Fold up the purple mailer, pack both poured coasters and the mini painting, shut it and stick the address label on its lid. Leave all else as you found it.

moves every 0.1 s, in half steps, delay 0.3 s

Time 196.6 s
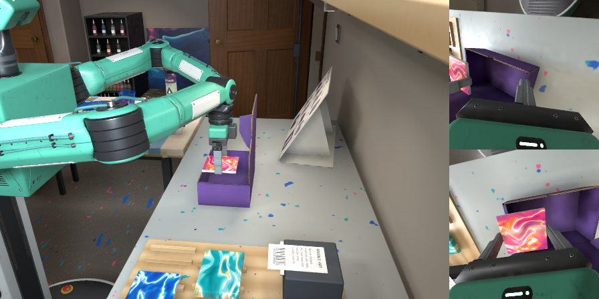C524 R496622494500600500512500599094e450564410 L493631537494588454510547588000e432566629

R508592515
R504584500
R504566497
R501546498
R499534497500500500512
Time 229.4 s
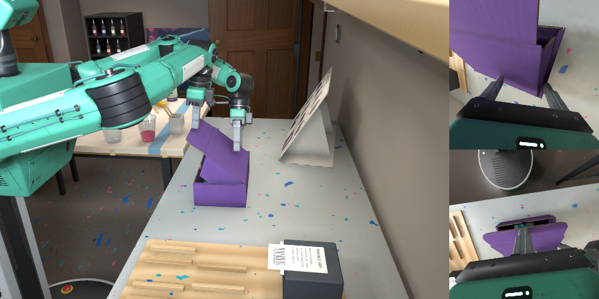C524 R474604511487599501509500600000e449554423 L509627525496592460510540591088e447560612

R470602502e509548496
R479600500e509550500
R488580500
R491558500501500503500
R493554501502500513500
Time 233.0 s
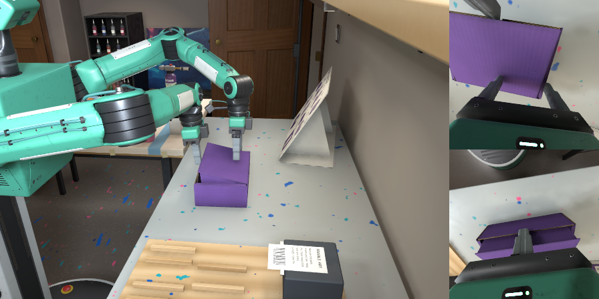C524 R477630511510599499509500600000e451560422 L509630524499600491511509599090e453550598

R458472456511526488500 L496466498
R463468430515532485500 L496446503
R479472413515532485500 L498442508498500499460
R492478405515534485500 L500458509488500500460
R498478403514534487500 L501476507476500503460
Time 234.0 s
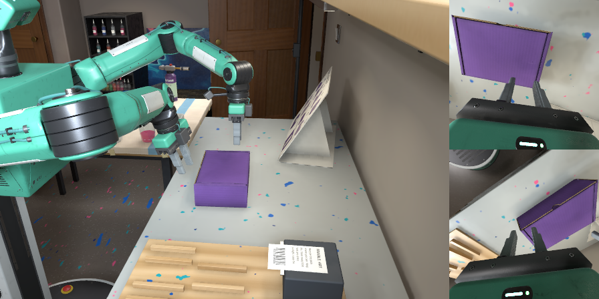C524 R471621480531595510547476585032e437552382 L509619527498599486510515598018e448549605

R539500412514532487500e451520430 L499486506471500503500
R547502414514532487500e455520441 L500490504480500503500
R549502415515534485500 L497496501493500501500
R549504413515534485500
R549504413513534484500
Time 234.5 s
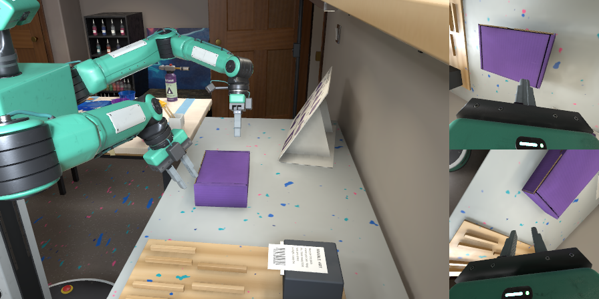C524 R478619456546588511566458563032e423556361 L509615529495591460510540591000e444556615

R549502415513534484500 L498498499
R548502417515532485500
R550502416515532485500e468524471
R550504416515534485500e472520476
R549504415513534484500
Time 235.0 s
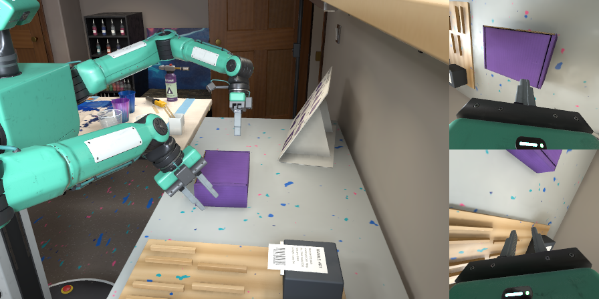C524 R492620434560580505574442534032e412564349 L509615529495591459510542590000e443556615

R549504415513534484500
R550500416516532484500
R546500423515530485500
R526500448507520490500
hold
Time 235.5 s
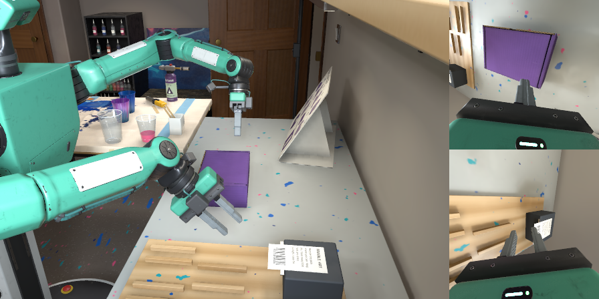C524 R506621411570571496572430503032e405570344 L509615529495591459510542590000e443556615

R499498502
R498498504
hold
hold
hold
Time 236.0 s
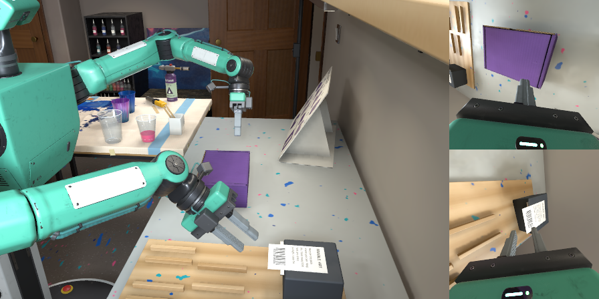C524 R511621403573568491567426491032e404572343 L509615529495591459510542590000e443556615

hold
R496498503
L497500501
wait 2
L497498501
R503502499
R530524496e525506516
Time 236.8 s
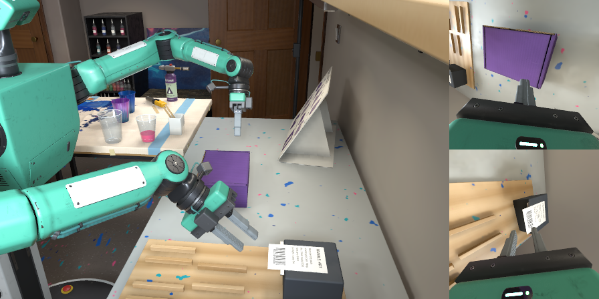C524 R511621403573568491567426491032e404572343 L509615529495591459510542590000e443556615

R560546494e544512528
R570544493
R561522492
R534490496501500498500
R508470498
R498472499
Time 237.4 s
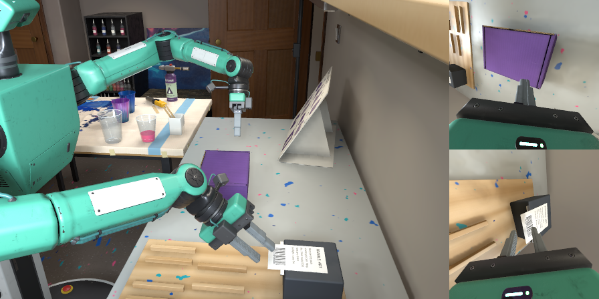C524 R523629401573568491567427491032e412575348 L509615529495591459510542590000e443556615

hold
R498496499
R497498501500500500468
R497496501
hold
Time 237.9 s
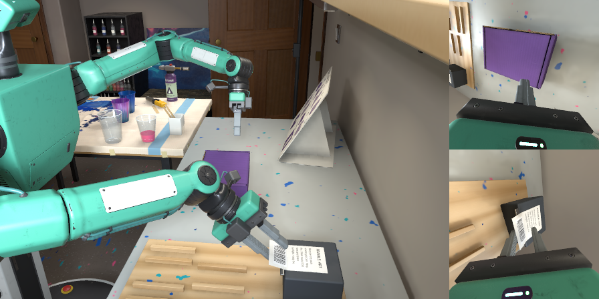C524 R526626401573568491567426491032e413573349 L509615529495591459510542590000e443556615

hold
hold
hold
R503480499
R504458500
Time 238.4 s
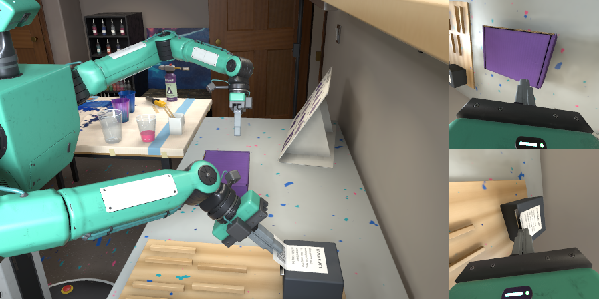C524 R526625401573568491567426491000e413573349 L509615529495591459510542590000e443556615

R492428507
R474410518e492460498
R456410540e495456502
R445432563e504464509
R451462587e523478521
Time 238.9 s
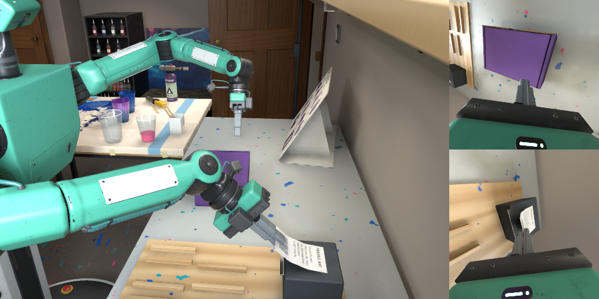C524 R525615402573568491567426491000e411568348 L509615529495591459510542590000e443556615

R463484603502498501500e540482535
R469496611
R469498611500498500500
R469500611
R470500609
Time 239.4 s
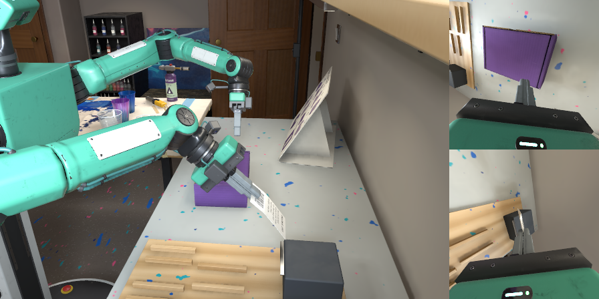C524 R515603419573568492567426491000e415561352 L509615529495591459510542590000e443556615

R472500610500498500500e557484572
R471498612
R469498611
R470500609500498500500
R470500609
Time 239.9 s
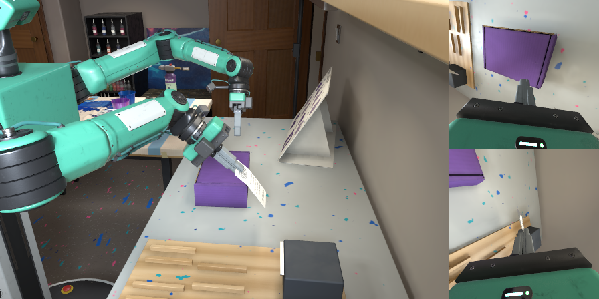C524 R508603448573568493567427492000e429558367 L509615529495591459510542590000e443556615

R470500609
R472502610500498500500e538490598
R475504609e534498600
R485514608e531508603
R494522599
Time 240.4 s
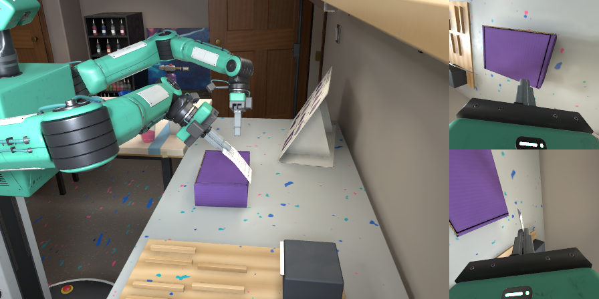C524 R500604478573568494568427493000e442556390 L509615529495591459510542590000e443556615

R498516563
R497504521
hold
hold
hold
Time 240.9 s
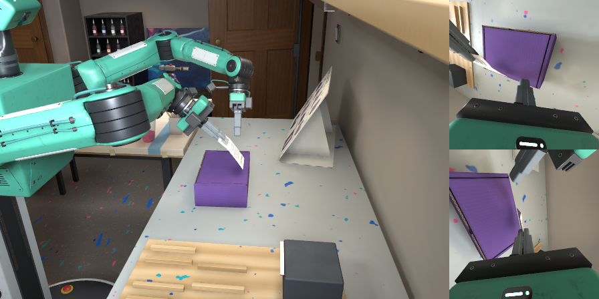C524 R497608504573568494568427494000e449557415 L509615529495591459510542590000e443556615

hold
R498520499501498498500
R496540498
R488546498
R475536500 L498500492
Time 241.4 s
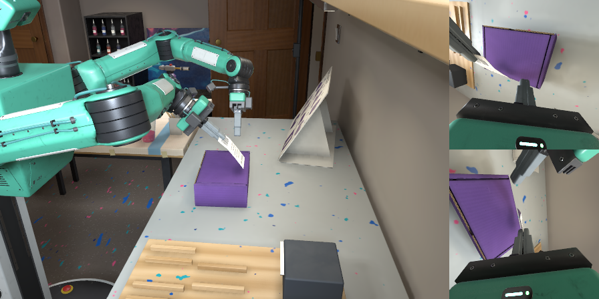C524 R497608504573568494568427494000e449558415 L509615529495591459510542590000e443556615

R467536502 L495508459
R470540502 L495518422e538498450
R478542499 L494526401499500502500e546496436
R483536498 L496532402499498502500
R489522499 L496546420
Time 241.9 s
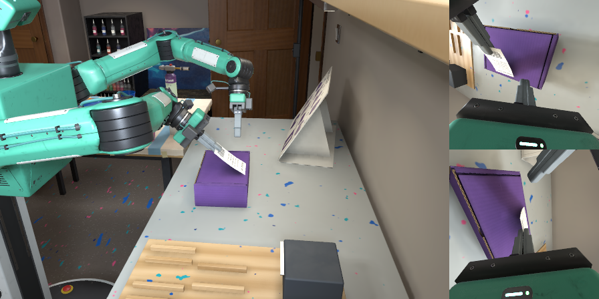C524 R492619504574567495567426494000e451564416 L508616524495591458510542590000e447556610

L494558444
L495550472
R497498501500500500518 L497530489
L498510499
hold
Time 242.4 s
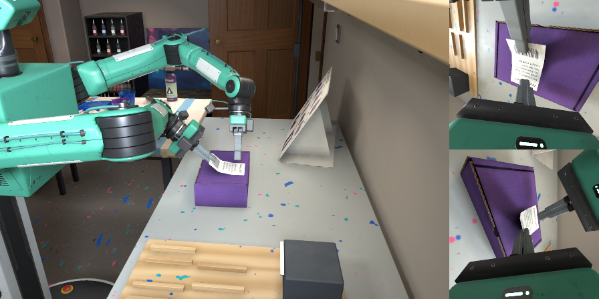C524 R490626504574567495567426494000e451567417 L508629503495591458509542590000e455559599

hold
R493496496499498502540 L496502498
R457484490495494509540 L488486500e498490499
R425468480492488514540 L477472501e493480505
R422448455489486517540 L463482501
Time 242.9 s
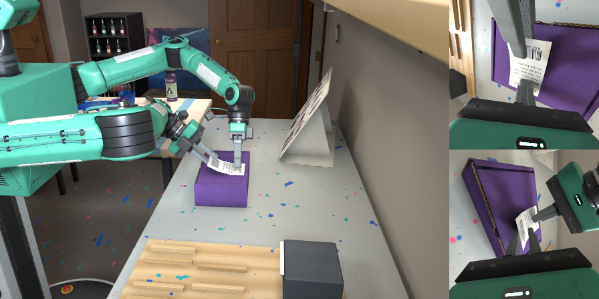C524 R490626505574568495567426494028e451566417 L508630503495591458509542590000e456560599

R439440433488484518532 L459508500
R465446410489486519500 L472522501
R483456397489486519500 L491518500
R493462391490486518500
R493466391490486518500 L496500498
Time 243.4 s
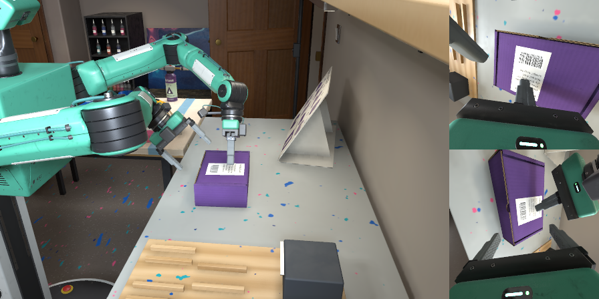C524 R475615494565576497576436508110e446557401 L501629504495591458509542590000e453558602

R494466390489486519500 L489484499
R495468397489486517500 L477470501
R494478435494492511500e460492444 L465484501
L460510503
L473522504
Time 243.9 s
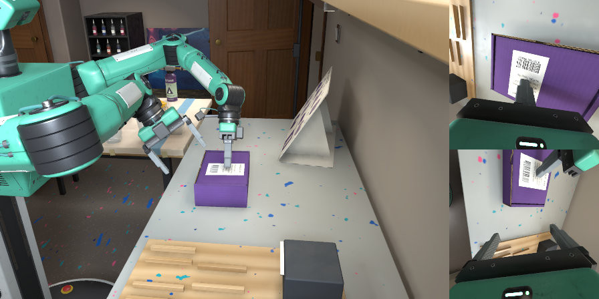C524 R473606466552586497583450524110e432553373 L500629504495591458509542590000e452557603

R501500503498500499500 L489518503e502502496
L497510501
L496500498
L489484499
L479470500
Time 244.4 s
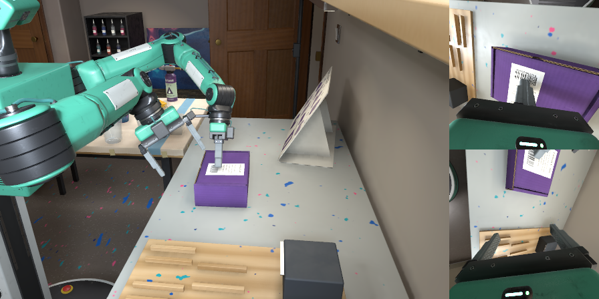C524 R473604461549587497584453527110e430552371 L493631504495591458509542590000e451556605

L467482502
L460508503
L471522503
L488518500
L496510498
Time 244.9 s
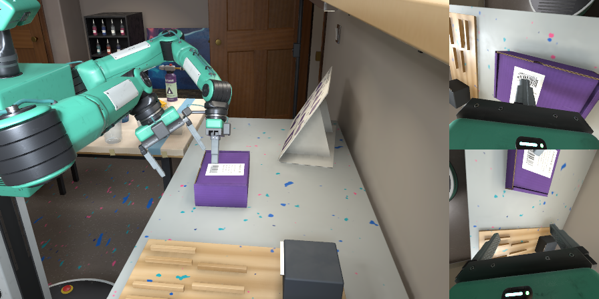C524 R473604461549587497584453527110e430552371 L488628505495591458509542590000e449555608

L498502499
hold
hold
hold
hold
R499500497
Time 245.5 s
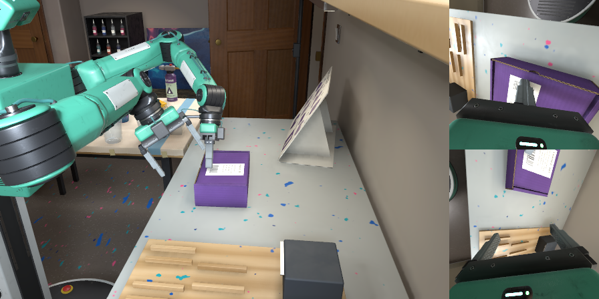C524 R473604461549587497584453527110e430552371 L486631505495591458509542590000e449556608

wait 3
L498504499
L498506499
R498498499 L498508499
L498504499
L507488499e505494491
L519474499e504486489
L531484497
L534508496
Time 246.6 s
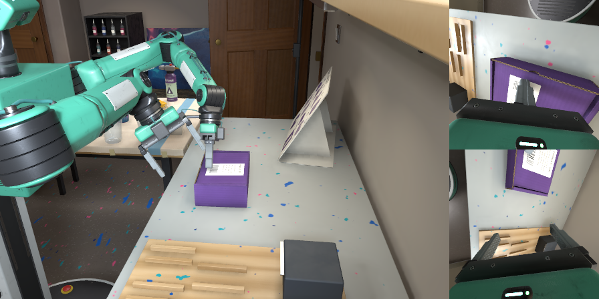C524 R473604461549587497584453527110e430553371 L486631505495591458509542590000e449556608

L524520497
L508516498
L498508499
L500506500
L508490498
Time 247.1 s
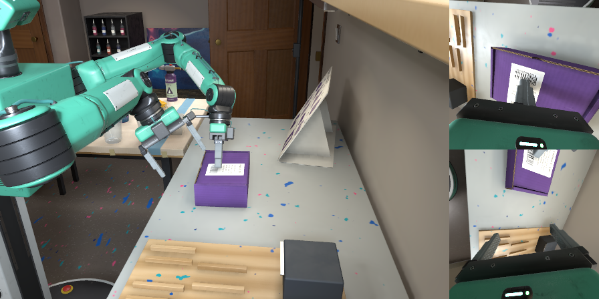C524 R473604461549587497584453527110e430552371 L493631504495591458509542590000e451557605

L520476497
L531486497
L533508498
L522520498
L508516498
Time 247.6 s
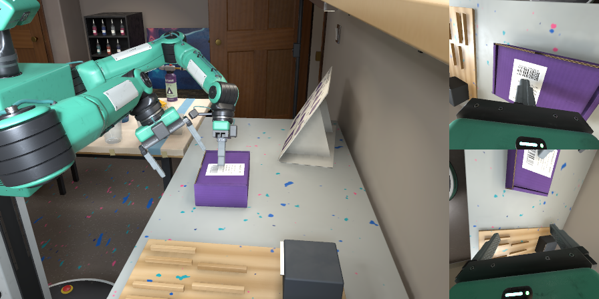C524 R473605460549587497584453527110e430553371 L497628504495591458509542590000e451557604

hold
L501506498
L510490499e504490489
L524476497e507488483
L534486496
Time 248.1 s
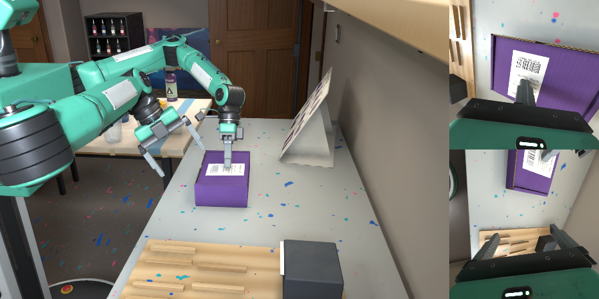C524 R473604461549587497584453527110e430552371 L501631504495591458509542590000e453559602

L534508496
L522520498
L507516499
hold
L499510502
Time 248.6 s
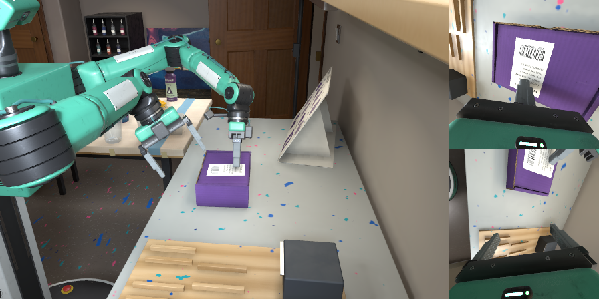C524 R473604460549587497584453527110e430552371 L508630503495591458509542590000e456559598

hold
hold
L495472513
L486436529e481472522
L473422554e464466546
R494496499500500500500 L460436574500500500540e452476563
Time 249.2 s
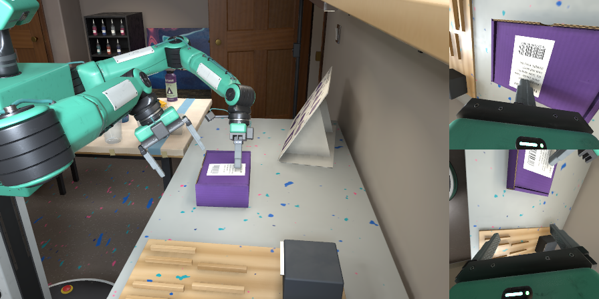C524 R473604460549587497584453527110e430552371 L508630503495591458509542590000e455559599

R496496500 L458452589500500500540
L464464592500500500540
R500500500 L466472596502500501540
L467474598502500501540e441506563
L467474598500500500537e438508560
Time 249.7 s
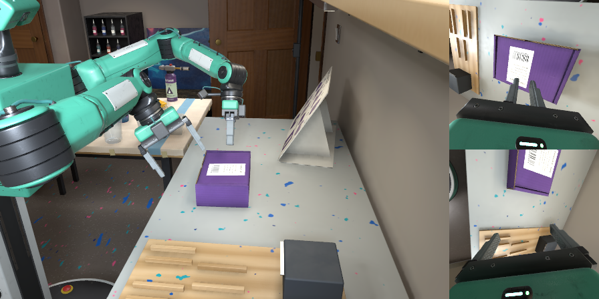C524 R473604460549587497584453527110e430552371 L501615520496591458509542590045e442554616

L467476598e438514555
L467478598e437520552
L471478591e442518544
L480484557502502501500e467510523
Le493504505
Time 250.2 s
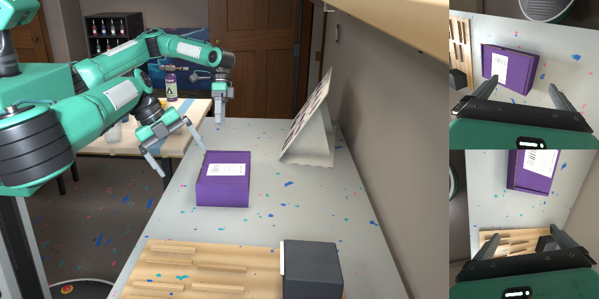C524 R473604461549587497584453527110e430552371 L493609546496591458508542590110e424558633

hold
hold
hold
hold
hold
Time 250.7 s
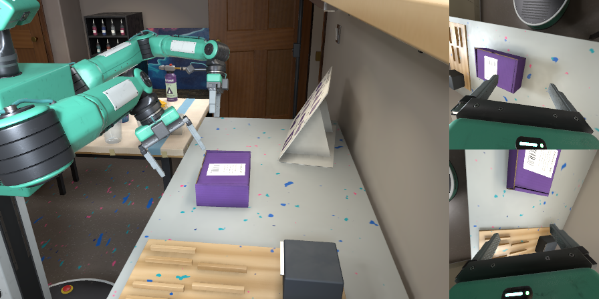C524 R473604460549587497584453527110e430553370 L490606557495591458509542590110e419559637

hold
hold
hold
hold
hold
